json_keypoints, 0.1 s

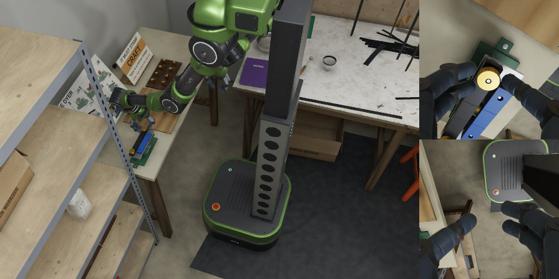R 195 -77 1051, 0 0 -100, -100 -1 0, 27, tips 0 -22 146, 12 21 147, -12 22 146. L 506 127 873, 1 1 -100, -91 -41 -1, 27, tips 0 23 145, 12 -22 147, -12 -22 146. Base. Camera -238 1089 2369, 23 -54 -81, -94 -34 -4
{"right": {"points": [195.0, -77.3, 1170.9, 218.0, -76.8, 1050.8, 171.3, -77.4, 1050.9], "thumb": [0.0, -22.5, 145.8], "index": [11.5, 21.2, 146.6], "middle": [-11.5, 21.6, 146.2]}, "left": {"points": [505.4, 126.4, 993.2, 484.5, 117.4, 873.0, 527.6, 137.0, 873.4], "thumb": [0.0, 22.7, 145.3], "index": [11.5, -21.8, 146.6], "middle": [-11.5, -21.9, 146.3]}, "base": [0.0, 0.0, 0.000]}

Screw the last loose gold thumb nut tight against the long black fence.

{"right": {"points": [195.0, -77.5, 1170.8, 218.1, -77.0, 1050.8, 171.2, -77.6, 1050.9], "thumb": [0.0, -21.9, 145.2], "index": [11.5, 20.8, 146.8], "middle": [-11.5, 22.0, 146.3]}, "left": {"points": [505.3, 126.4, 993.3, 495.3, 104.8, 873.3, 515.9, 147.4, 873.2], "thumb": [0.0, 22.2, 145.2], "index": [11.5, -21.1, 146.5], "middle": [-11.5, -21.5, 146.3]}}
